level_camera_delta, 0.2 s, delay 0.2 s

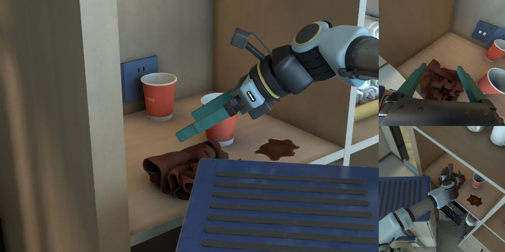R 2 421 955, -79 58 22, 28 2 96, 80. Camera 528, 0 41 91, 100 1 0

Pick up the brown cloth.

R489520514499511494500
